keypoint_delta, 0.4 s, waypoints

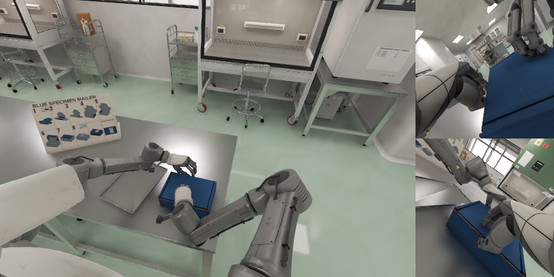R -102 805 482, -8 96 27, -6 -28 96, 33, tips 15 30 133, 24 78 135, 6 82 135, -11 82 131. L -68 827 650, 49 87 -7, -86 50 12, 12, tips 16 -36 134, 25 -65 135, 7 -64 136, -12 -65 132. Base. Camera 894, 2 66 75, 100 -3 0

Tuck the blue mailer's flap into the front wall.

R504509490500498526491481529t499498501i501498500m500499500r500494500 L497500498501500500501500501t500500500i500500500m500500500r500499500
